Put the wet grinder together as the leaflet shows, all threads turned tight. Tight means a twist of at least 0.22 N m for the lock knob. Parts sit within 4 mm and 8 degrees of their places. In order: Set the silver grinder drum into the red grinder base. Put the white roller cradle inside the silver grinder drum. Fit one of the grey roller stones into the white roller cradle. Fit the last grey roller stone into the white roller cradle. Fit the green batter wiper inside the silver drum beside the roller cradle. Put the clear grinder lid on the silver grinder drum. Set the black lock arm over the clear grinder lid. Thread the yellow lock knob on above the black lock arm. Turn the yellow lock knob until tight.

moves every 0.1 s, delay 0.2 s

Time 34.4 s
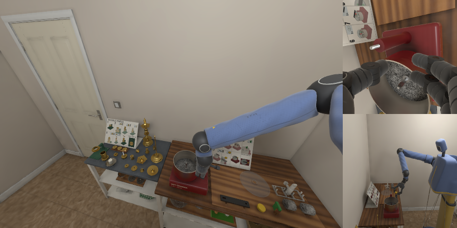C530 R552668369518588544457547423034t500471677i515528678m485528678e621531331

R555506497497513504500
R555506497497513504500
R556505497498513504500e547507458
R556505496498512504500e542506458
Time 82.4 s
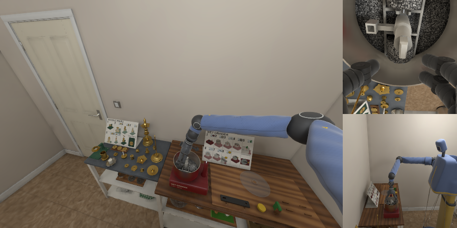C530 R516679398473596507475500403064t500457676i515543678m485542678e624563333

R539473482499512500500
R549484478499514499500
R552490478499514499500
R551497477499515499500e541499466
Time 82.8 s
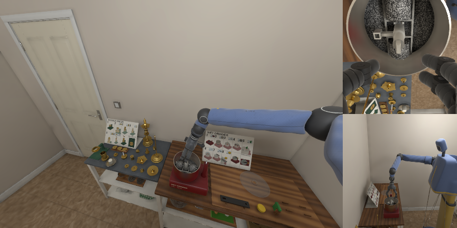C530 R527667394475596509464500407064t500457676i515543678m485542678e635555326

R551500477499515499500e540500464
R551503477499514499500e539504462
R552505477499514500500e539505459
R551508477499515500500e536507459
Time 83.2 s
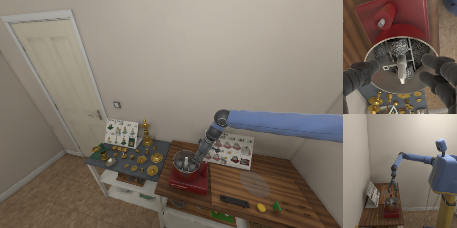C530 R545664386477596514447500415064t500457676i515543678m485542678e652554312

R551507477499515499500e532504460
R551510477499514499500e530507460
R551508478499514499500e530507457
R551508478499515499500e527507457
